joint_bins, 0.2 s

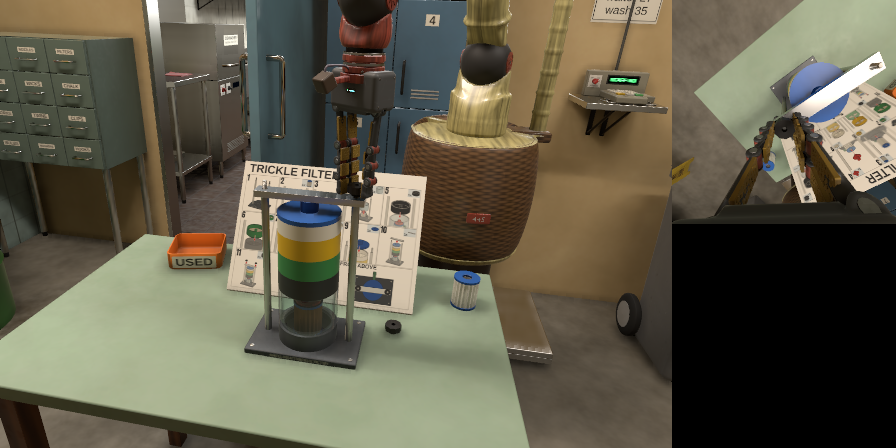R joints 30 24 24 76 0 55 -169, 600 -324 329, 0 0 -100, -65 -76 0, 29. Torso joints 301. Camera 1337 -331 572, -92 -3 -40, -5 100 4

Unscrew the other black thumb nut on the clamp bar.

128 128 128 128 128 128 125 77 128
